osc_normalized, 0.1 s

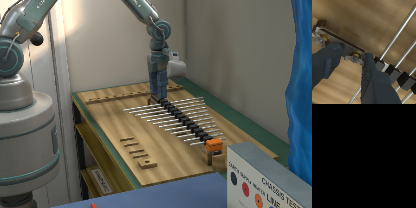R 572 47 95, 0 0 -100, 34 -94 0, 37. Base. Camera 177 -1748 707, 19 92 -33, 97 -22 -5

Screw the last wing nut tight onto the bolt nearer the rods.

[0.006, 0.002, 0.002, -0.006, -0.001, 0.097, 0.00, 0.000, 0.000, 0.000]
